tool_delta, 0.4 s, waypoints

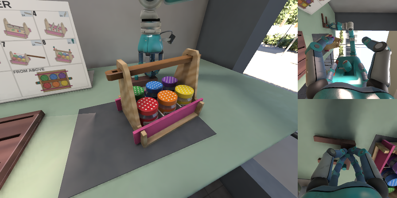R 7 155 363, 1 100 -1, -24 0 -97, 7, tips 0 -10 122, 10 0 122, 0 11 122, -10 0 123. L -390 -30 82, 83 1 56, -39 -70 59, 91, tips 0 53 123, 52 0 123, 0 -52 124, -53 0 123. Base. Head -24 38. Camera 183, 0 62 79, 100 0 0

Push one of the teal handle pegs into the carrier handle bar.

R519513424500500500493t500530474i459500457m500460458r541500456 L500500500500500500501t500501500i500500500m500500500r500500500 B500500500
